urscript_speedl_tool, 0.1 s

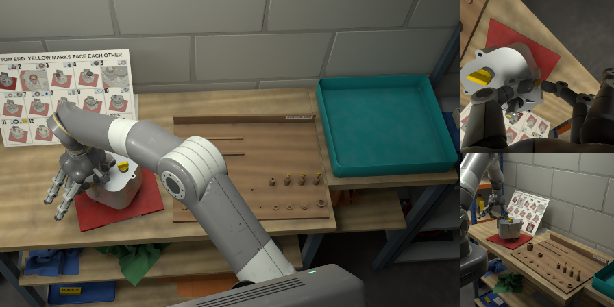R -322 1276 719, 0 100 0, -74 0 -67, 12, tips 0 -19 157, 30 121 160, 0 16 160, -30 116 164. Base. Camera 1441, 4 84 54, 100 -4 0

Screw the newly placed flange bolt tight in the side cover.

speedl(in_tool([0.000, 0.000, 0.000, 0.00, 0.00, 0.00]), a=5)
rq_move(235)
set_thumb([0.000, 0.000, 0.000])
set_index([0.000, 0.000, 0.000])
set_middle([0.000, 0.000, 0.000])
set_ring([0.000, 0.013, -0.010])
set_base([0.000, 0.000, 0.00])
